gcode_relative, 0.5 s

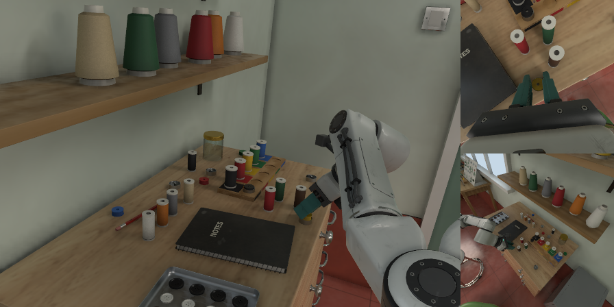R 581 -293 882, 30 -49 -82, -86 -51 0, 25. Base. Camera 975 344 1281, -29 -88 -36, -96 29 7

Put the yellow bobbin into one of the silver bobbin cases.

G91 G1 X-0.1 Y0.1 Z-0.5 A0.0 B0.0 C0.0 S39.5
